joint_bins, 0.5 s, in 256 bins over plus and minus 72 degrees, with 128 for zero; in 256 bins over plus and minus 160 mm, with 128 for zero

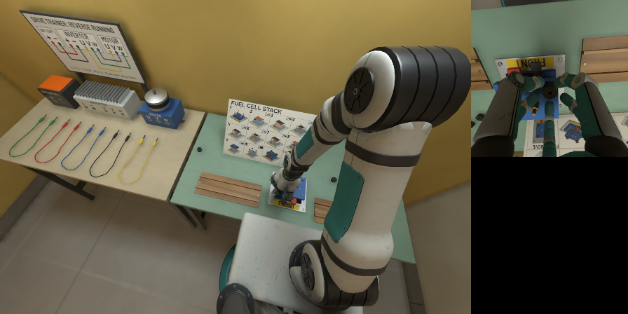R joints -15 28 141 0 11 -18, 366 82 99, 0 0 -100, 85 53 0, 39, tips 0 -28 146, 26 -9 146, 16 22 146, -16 22 146, -26 -9 146. Torso joints 838. Base. Camera 8 205 909, 50 13 -86, 25 -97 0

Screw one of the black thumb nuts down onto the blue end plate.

128 128 128 128 127 27 64 128 128 128 128 128 128 128 128 128 128 128 128 128 128 128 128 128 128 128
